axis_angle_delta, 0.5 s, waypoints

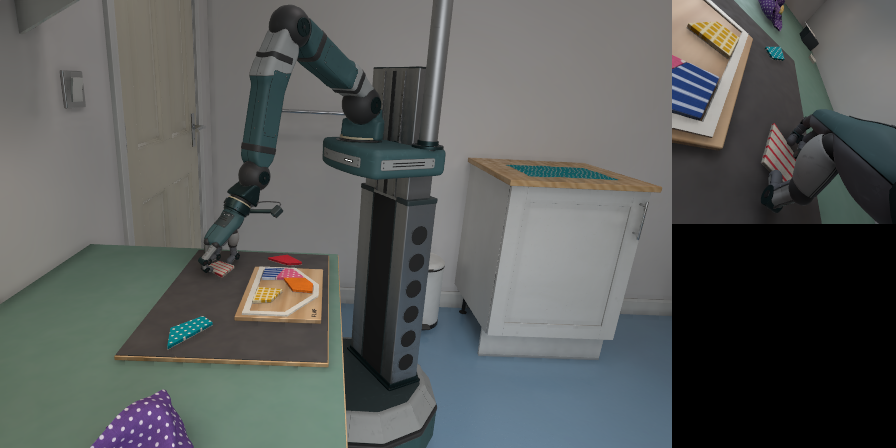R 539 188 10, 7 -12 -99, 86 51 -1, 28, tips 17 17 107, 16 77 107, 6 44 71. Base. Camera 788 1168 434, -47 -83 -29, -88 48 5

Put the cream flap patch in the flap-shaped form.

position: -0.1 0.1 0.8; rotation: -0.50 -0.30 0.81 11.0; gripper: 1.3; thumb: -0.2 0.4 0.0; index: 0.1 -0.5 -0.1; middle: 0.0 0.0 0.0
base: 0.0 0.0 0.0
